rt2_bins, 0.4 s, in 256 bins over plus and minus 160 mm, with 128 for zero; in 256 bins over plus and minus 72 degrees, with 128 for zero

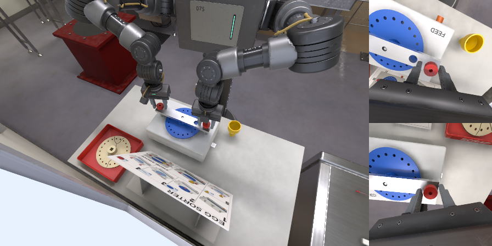R 456 -144 165, 0 0 -100, 23 -97 0, 42. L 480 84 163, 0 0 -100, -4 100 0, 42. Base. Camera 867 177 787, -49 -24 -84, -36 93 -6

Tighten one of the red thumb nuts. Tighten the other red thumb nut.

0 128 128 128 128 128 218 158 128 128 128 128 128 218 157 128 128 128
